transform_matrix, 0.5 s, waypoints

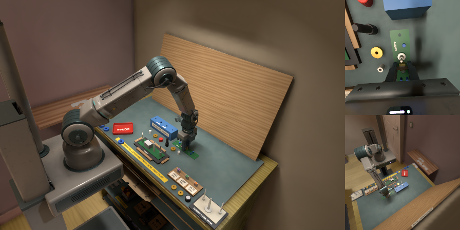R 569 -122 844, 0 0 -100, 100 3 0, 25. Base. Camera -179 -739 1700, 59 58 -56, 73 -68 7
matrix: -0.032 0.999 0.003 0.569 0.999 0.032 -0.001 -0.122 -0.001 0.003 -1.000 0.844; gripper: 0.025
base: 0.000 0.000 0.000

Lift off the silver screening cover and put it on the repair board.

matrix: -0.024 1.000 0.003 0.569 1.000 0.024 -0.001 -0.122 -0.001 0.003 -1.000 0.842; gripper: 0.038
